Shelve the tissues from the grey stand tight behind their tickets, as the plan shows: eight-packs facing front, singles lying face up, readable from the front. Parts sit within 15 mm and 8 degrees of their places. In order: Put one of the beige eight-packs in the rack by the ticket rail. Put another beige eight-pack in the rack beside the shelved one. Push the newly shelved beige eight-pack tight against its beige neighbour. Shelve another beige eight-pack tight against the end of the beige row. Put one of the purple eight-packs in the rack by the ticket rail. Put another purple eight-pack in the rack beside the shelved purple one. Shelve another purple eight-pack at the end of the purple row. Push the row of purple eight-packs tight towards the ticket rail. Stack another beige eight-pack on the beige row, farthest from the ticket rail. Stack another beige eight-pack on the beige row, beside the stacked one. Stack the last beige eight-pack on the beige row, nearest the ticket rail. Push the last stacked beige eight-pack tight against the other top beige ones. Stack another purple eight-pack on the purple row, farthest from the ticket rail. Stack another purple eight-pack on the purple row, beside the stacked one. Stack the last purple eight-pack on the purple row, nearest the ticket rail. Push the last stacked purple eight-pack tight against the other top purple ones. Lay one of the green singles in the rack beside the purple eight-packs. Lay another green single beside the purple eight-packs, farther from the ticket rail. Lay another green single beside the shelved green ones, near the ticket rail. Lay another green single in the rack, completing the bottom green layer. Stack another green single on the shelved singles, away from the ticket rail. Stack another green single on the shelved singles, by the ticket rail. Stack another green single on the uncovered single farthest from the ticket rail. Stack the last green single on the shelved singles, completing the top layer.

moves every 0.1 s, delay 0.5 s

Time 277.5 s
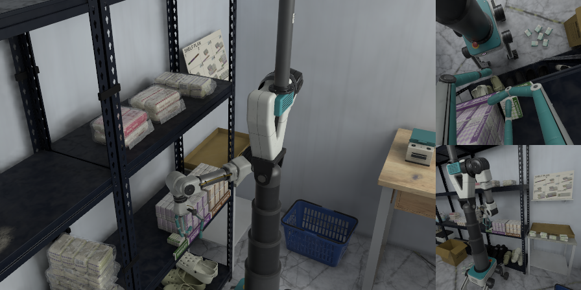C529 R469841653514599492404512475077t500453700i469482657m455526700e539763696

R501499498
hold
hold
B500495500
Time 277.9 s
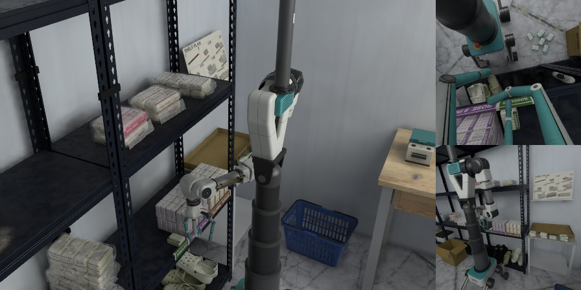C529 R477840648510599494406507466077t500453700i469482657m455526700e549765697

B500487500
B500477500
B499468500
B499459500
B499451500
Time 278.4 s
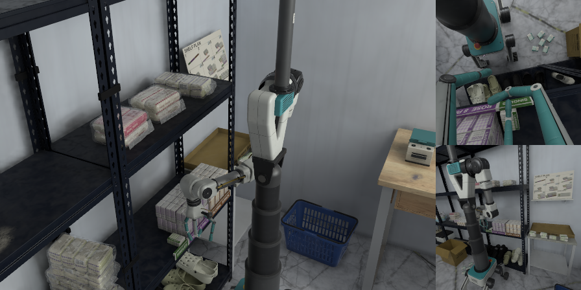C529 R478840648510599494407507465077t500453700i469482657m455526700e550765697

R502499502 B499445500
B498440501
B498436501
B498433500
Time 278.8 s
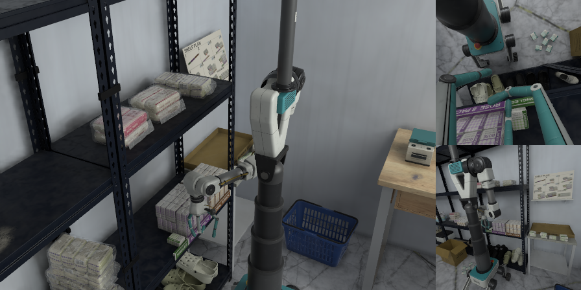C529 R481840654510599495407508465077t500453700i469482657m455526700e554765705

B499430500
B499429500
B498430500
B498432500
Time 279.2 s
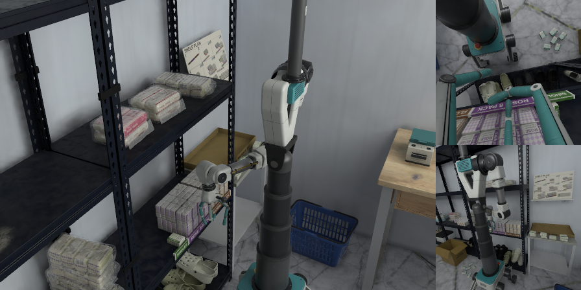C529 R495840678510599494407507465077t500453700i469482657m455526700e566765725

B499435500
B499440500
B498446500
B499453500
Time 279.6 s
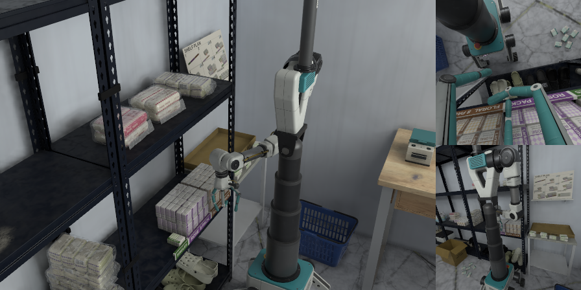C529 R509840704510599494407507465077t500453700i469482657m455526700e580765750

B499461500
B499469500
B499478501
B500487500
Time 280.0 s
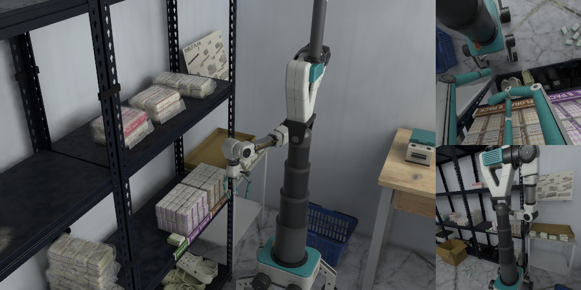C529 R523840728510599494407507465077t500453700i469482657m455526700e593765775

hold
hold
hold
hold
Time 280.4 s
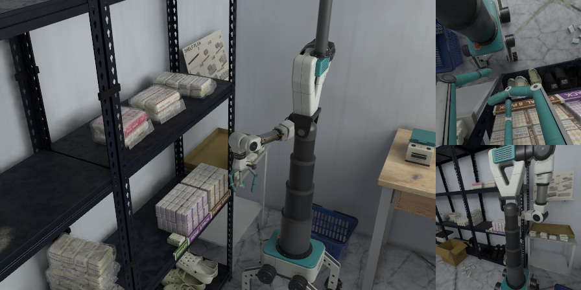C529 R530840742510599494407507465077t500453700i469482657m455526700e601765789

hold
R509499516500496501500
R518499533500492502500
R528499552500486504500
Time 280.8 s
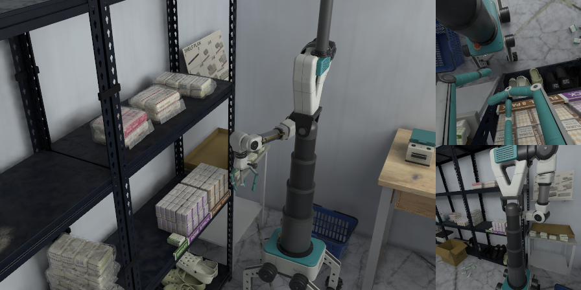C529 R531840743510599494407507465077t500453700i469482657m455526700e602765792

R534499565501481505500
R538498572501477506500
R540498575502475506500
R541498576502472505500
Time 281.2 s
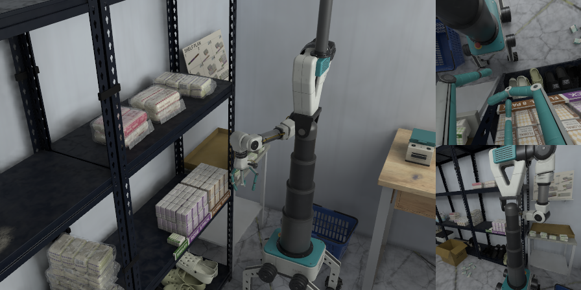C529 R532840745510599494407507463077t500453700i469482657m455526700e604765793

R541498576502470505500
R540498576502469503500
R539498576501468502500
R539498576501468501500
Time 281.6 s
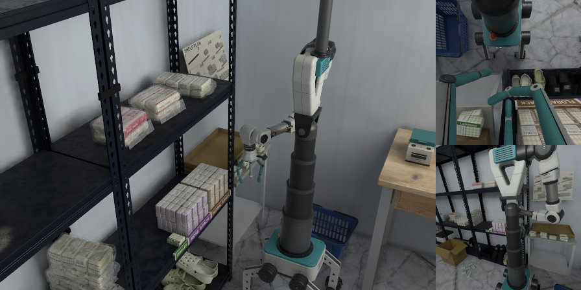C529 R542840765505600497416502446077t500453700i469482657m455526700e615764810

R539498576500468500500
R540498577500468500500
R539497577500468500500
R539498577500469500500
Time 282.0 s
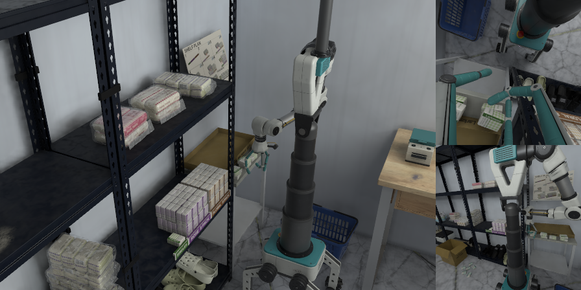C529 R555840789500600499437500422077t500453700i469482657m455526700e630754833

R539498577500470500500
R535497579500472500500
R529497581500474500500
R514496583500478500500
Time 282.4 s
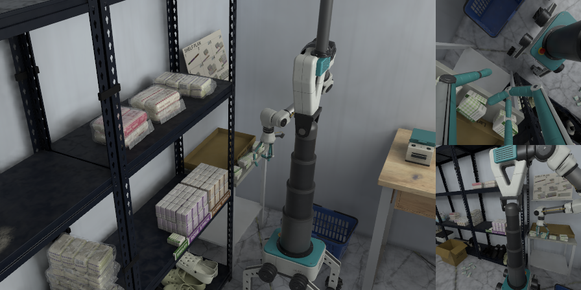C529 R565840810500600500464500407077t500453700i469482657m455526700e640738852

R499496582501481500500
R477495577
R461495569501493500500
R454495553
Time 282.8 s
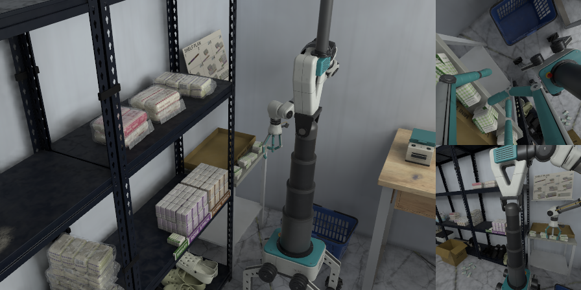C529 R579840838500600500500500400077t500453700i469482657m455526700e649719864

R457496538500499500500
R470496521
R484497510
hold
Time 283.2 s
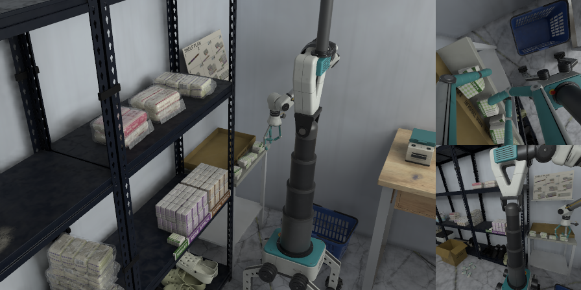C529 R578839863500600500519500402077t500453700i469482657m455526700e649708870

hold
hold
hold
hold
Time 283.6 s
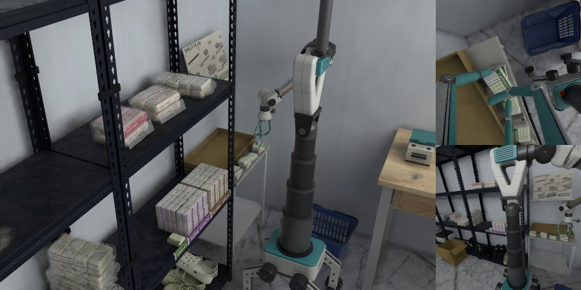C529 R567839875500600499520499402077t500453700i469482657m455526700e641711871

hold
hold
R500498498
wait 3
Rt500493500m498501500
hold
hold
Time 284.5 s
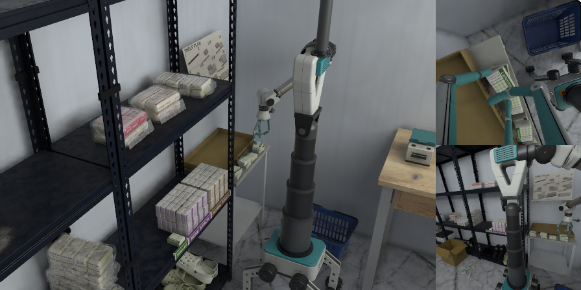C529 R565838876500600500520500402077t500453700i469482657m455526700e640712871

Rt500499500
hold
hold
hold
hold
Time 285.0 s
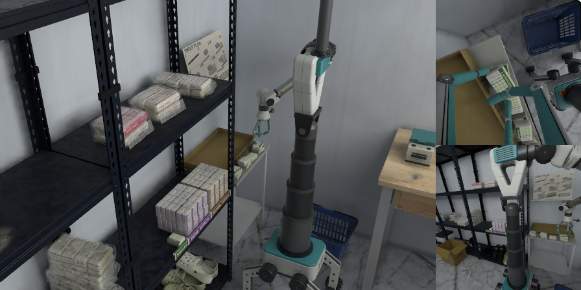C529 R565838876500600500520500402082t500446700i469482657m454527700e640712871

hold
R499508498
R498517497
R498525497
R499526498
R500519499
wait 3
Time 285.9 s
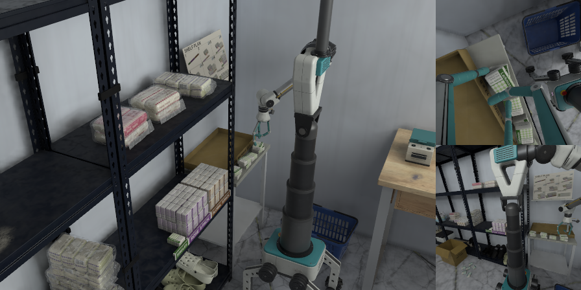C529 R565841876500600500520500402082t500446700i469482657m453527700e639713870

hold
hold
Rt500514500m512493500
hold
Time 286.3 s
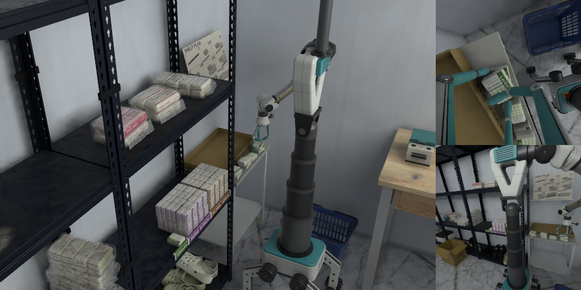C529 R565847876500600500520500402082t500446700i469482657m453527700e637718868

hold
Rt500506499m506495499
Rt500508499m509491498
Rt500510498m512487497
Rt500512499m514483497
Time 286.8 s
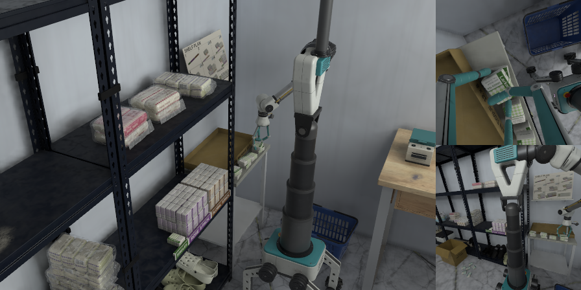C529 R565848876500600500520500402072t500455700i469482657m460523700e637718868

Rt500514498m516480496
Rt500516498m517477495
hold
hold
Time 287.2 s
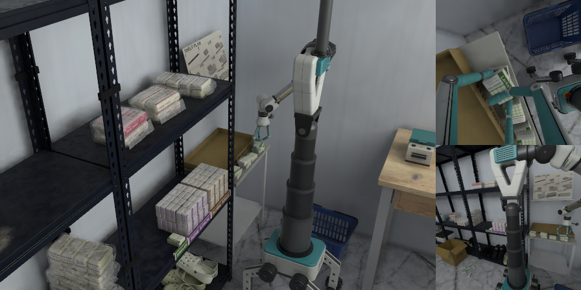C529 R565848876500600500520500402069t500458700i469482657m463524700e637718868

R500490499
R501483499
R500483499
hold
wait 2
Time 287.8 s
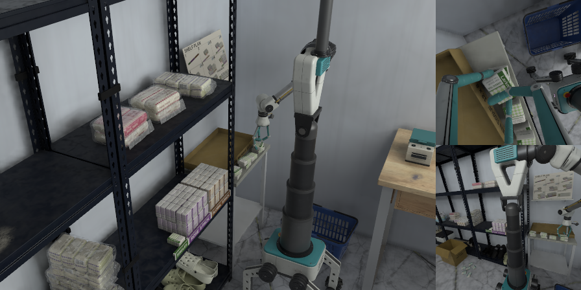C529 R565848876500600500520500402068t500458700i469482657m463523700e637718868

R501498499
R501498499
hold
hold
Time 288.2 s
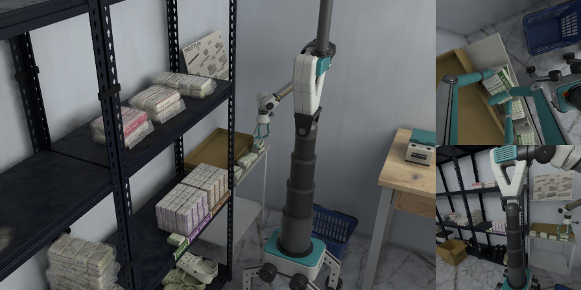C529 R565844876500600500520500402068t500458700i469482657m463523700e638716869

R517499490501503500500
R535499479501506500500
R552499463501511500500
R557498450500514500500
R545498436500516500500e528489497
R526498426499518500500
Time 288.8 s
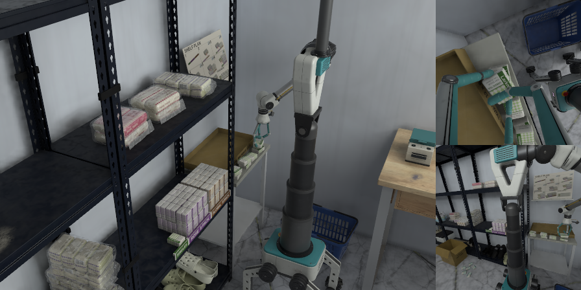C529 R565843876500600500520500402068t500458700i469482657m463523700e638715869

R501498418499520500500
R482499416500521500500
R468499415500523500500
R461499416500524500500
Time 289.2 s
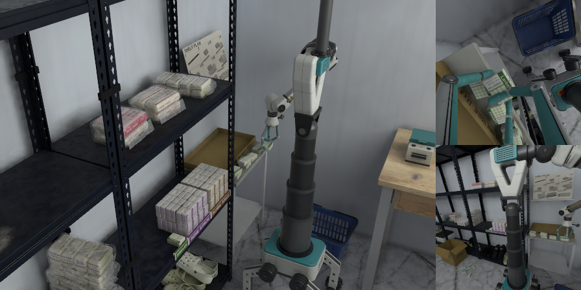C529 R577844867500600501511501401068t500458700i469482657m463523700e647711869

R458498416500525500500
R459498418500525500500
R464498428500522500500
R471499441500519500500
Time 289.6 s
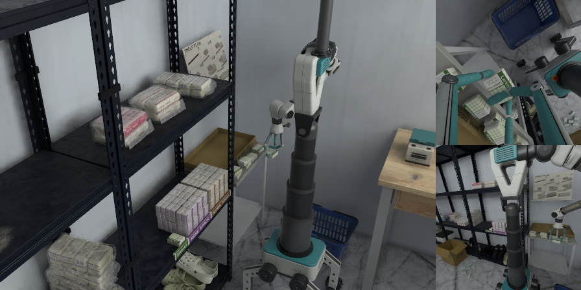C529 R580843840500600500488500401068t500458700i469482657m463523700e650716866

R481499462
R490499479
R496499491501503501500
hold
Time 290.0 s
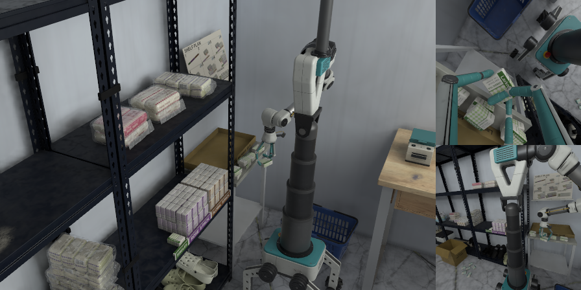C529 R567843815500600500462500408068t500458700i469482657m463523700e642734855

R500499498
R500499499500500500500
hold
hold
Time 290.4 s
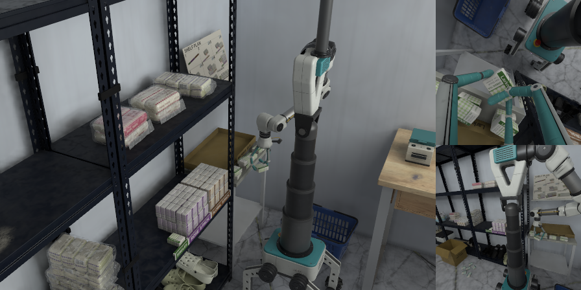C529 R561843803501600500450500413068t500458700i469482657m463523700e636745846

B500501500
B500505500
B500513500
B500523500
B500533500
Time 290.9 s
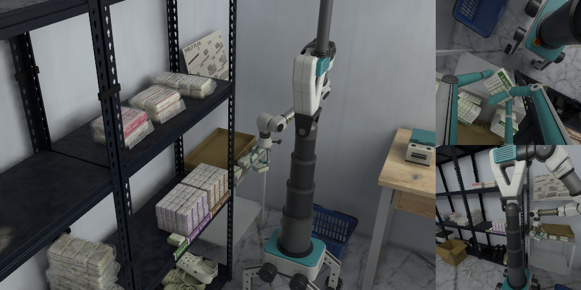C529 R560843803500600500449500414068t500458700i469482657m463523700e636745845

B500542500
B500549500
B500555500
B500560500
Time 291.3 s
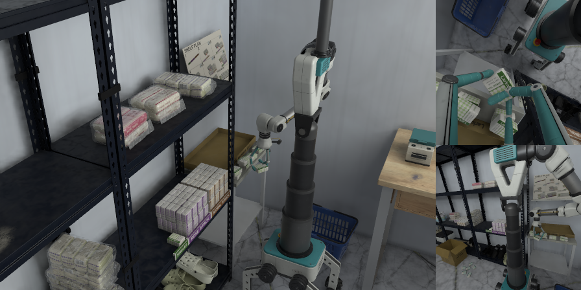C529 R560843802500600500449500414068t500458700i469482657m463523700e635745843

B501564500
B501567500
B500569500
B500571500
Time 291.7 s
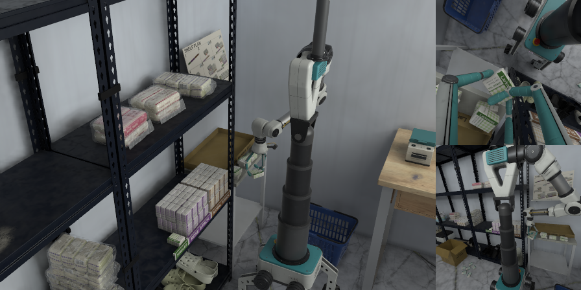C529 R551843786500600500449500414068t500458700i469482657m463523700e626746828

B500570500
B500568500
B500565501
B500560501
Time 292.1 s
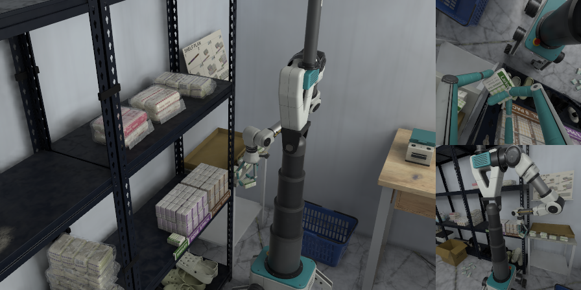C529 R538843762500600500450500414068t500458700i469482657m463523700e613746804

B500554500
B500547500
B500540500
B500532500
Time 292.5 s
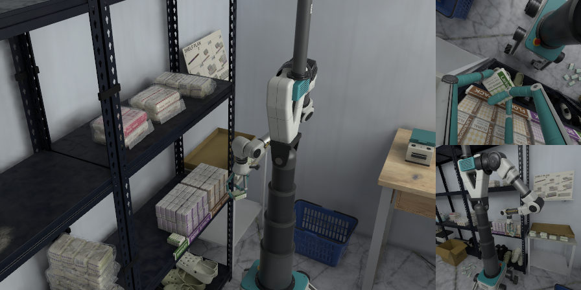C529 R525843735500600500450501414068t500458700i469482657m463523700e600745778

B500523500
B500513500
hold
hold
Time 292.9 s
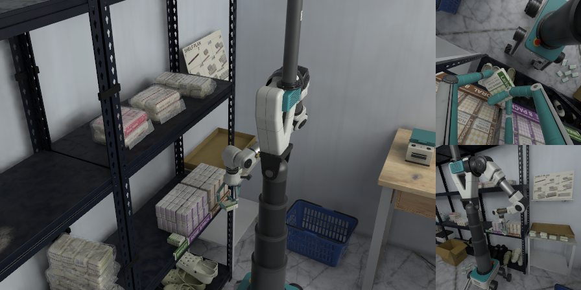C529 R515843716500600501450501414068t500458700i469482657m463523700e589745758

hold
hold
hold
hold
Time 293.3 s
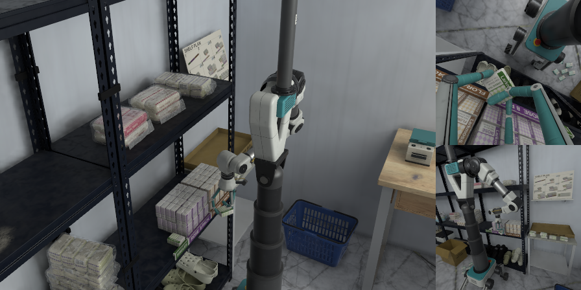C529 R508843705500600501450501414068t500458700i469482657m463523700e584745749

R492499483500503500500
R484499467500506500500
R474499449500511500500
R467499436501514500500
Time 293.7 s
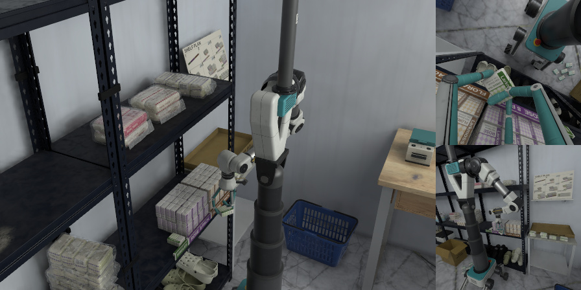C529 R509844706500600500450500414068t500458700i469482657m463523700e585745749

R463499428501518500500
R462499425501520500500
R461498424500522500500
R461498425500523501500
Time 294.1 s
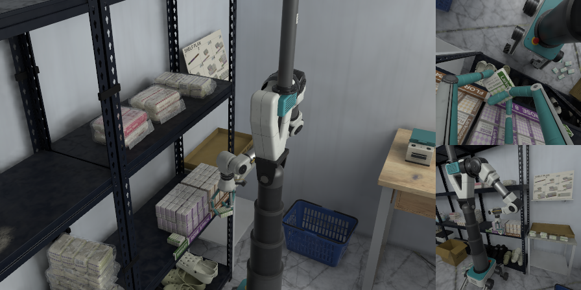C529 R508843704500600500448500414068t500458700i469482657m463523700e583747746

R458498428500523501500
R454498435500523501500
R447498452500523501500
R440498471500522501500
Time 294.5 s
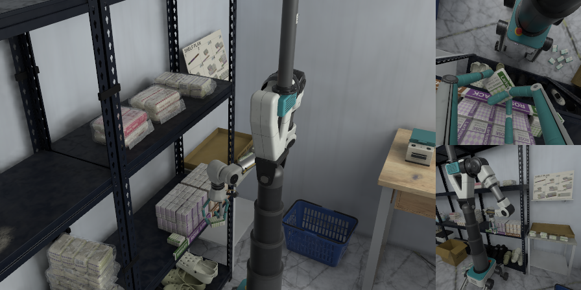C529 R496844682500600500434501425068t500458700i469482657m463523700e572758729

R434499495500522500500
R429499514500522500500e447489482
R427499528500522500500e445484490
R426498534500522501500e444481494
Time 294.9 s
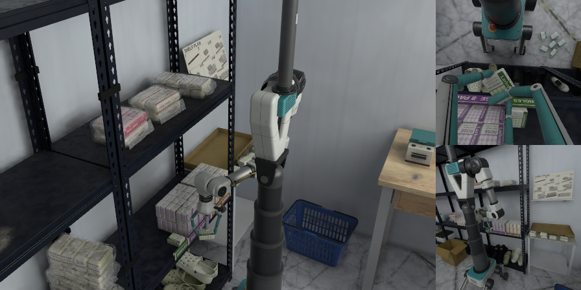C529 R483844660500600500417500444068t500458700i469482657m463523700e560765707

R426498536500521501500
R428499536500519501500
R437502533500515501500
R449506527500512501500
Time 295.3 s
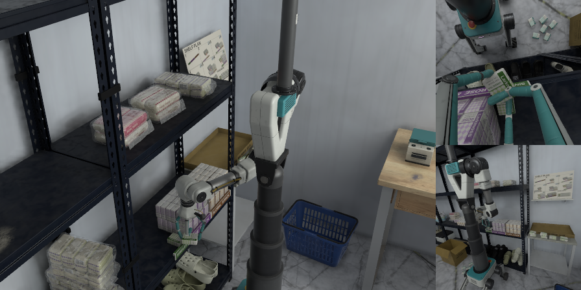C529 R463844655501600500406501465068t500458700i469482657m463523700e544764695

R467515519
R482523512
R493526508
R499524505
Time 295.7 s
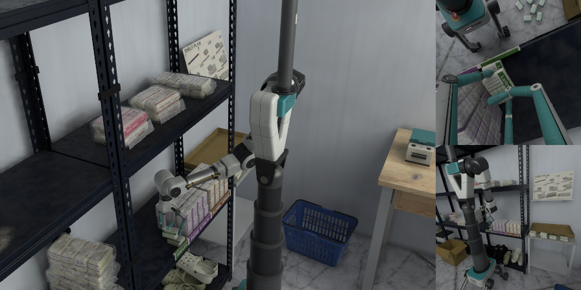C529 R440844667501600500401501487068t500458700i469482657m463523700e526757693

R501515503
R501508501
hold
hold
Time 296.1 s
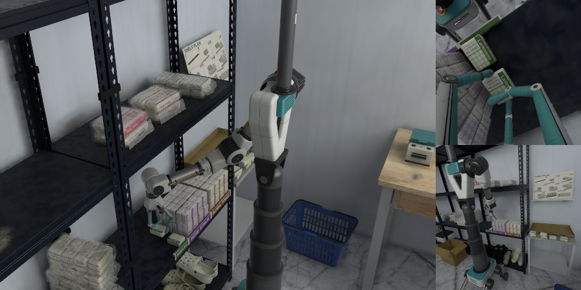C529 R427848674501600500400501498068t500458700i469482657m463523700e513750690

hold
hold
hold
hold
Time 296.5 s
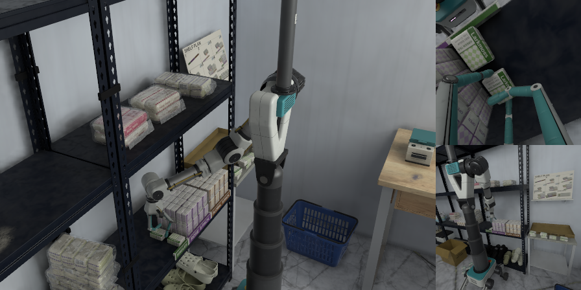C529 R426854676500600500400500498068t500458700i469482657m463523700e511748689

R501500500
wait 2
Rt500492500m490506500
R501500500t500488500m485509500
Rt500485499m480511499
R501499499t500496500m494503500
Rt500505500m505496500
Rt500508500m509494500
Rt500506500m506496500
